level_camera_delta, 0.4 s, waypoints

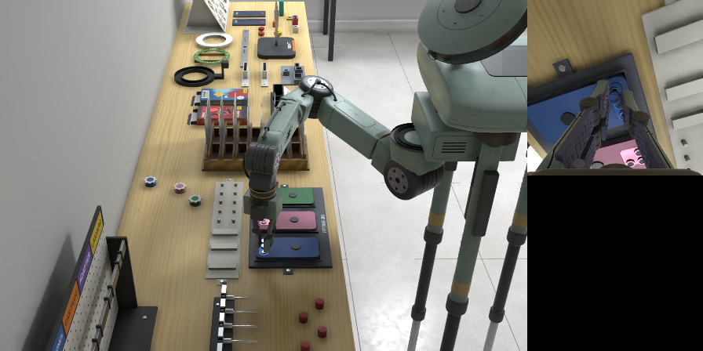R -8 1062 1294, 0 100 0, -94 0 34, 14. Base. Camera 1120, 0 55 83, 100 1 0

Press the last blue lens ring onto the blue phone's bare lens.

R499514500500500500495 B500500500
